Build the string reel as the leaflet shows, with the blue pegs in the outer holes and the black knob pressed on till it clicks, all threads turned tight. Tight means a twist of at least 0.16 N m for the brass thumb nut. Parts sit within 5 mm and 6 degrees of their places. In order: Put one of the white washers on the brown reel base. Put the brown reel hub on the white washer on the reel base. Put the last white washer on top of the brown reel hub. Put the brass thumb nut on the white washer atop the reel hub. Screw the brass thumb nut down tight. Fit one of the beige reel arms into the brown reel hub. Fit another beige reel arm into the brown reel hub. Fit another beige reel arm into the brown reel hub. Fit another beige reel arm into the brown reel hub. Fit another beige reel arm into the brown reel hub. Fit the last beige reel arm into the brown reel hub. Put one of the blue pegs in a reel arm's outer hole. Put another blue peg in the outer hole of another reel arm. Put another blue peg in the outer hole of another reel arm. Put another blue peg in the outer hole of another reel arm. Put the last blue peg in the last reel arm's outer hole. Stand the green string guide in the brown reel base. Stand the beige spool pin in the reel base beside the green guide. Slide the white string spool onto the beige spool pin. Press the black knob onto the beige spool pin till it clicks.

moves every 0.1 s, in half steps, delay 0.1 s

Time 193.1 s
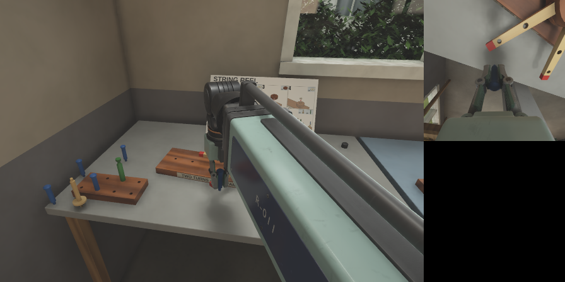C530 R506595374499600500597501523015e510540348

R653486566500548500500
R653490569500548500500
R652492571500548500500
R652494571500546500500
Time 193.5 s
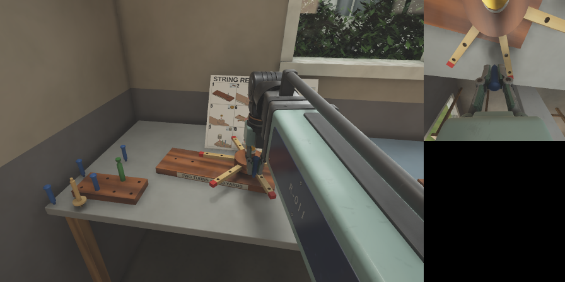C530 R531593384498600500600502496015e530538358

R649496571500540500500
R636498564500530500500
R617498555501520499500
R587498541
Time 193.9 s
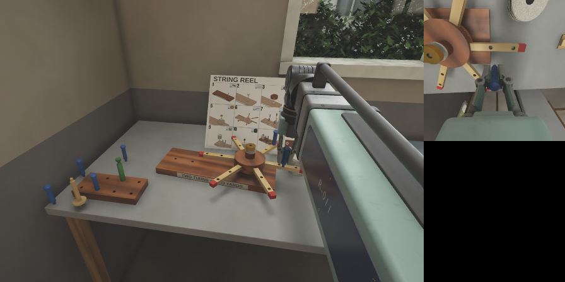C530 R554592396497600500597503475015e550537370

R559498527
R532500515
hold
hold
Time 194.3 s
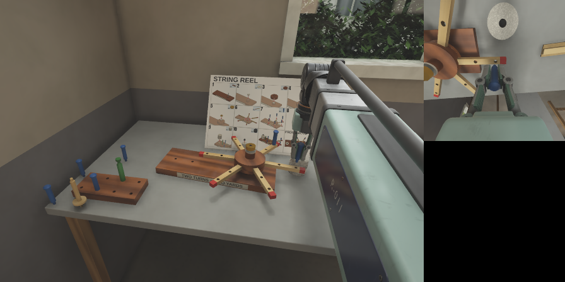C530 R564592400498600501596502472015e560536375

hold
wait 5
R500506500
R500514497
R500520497
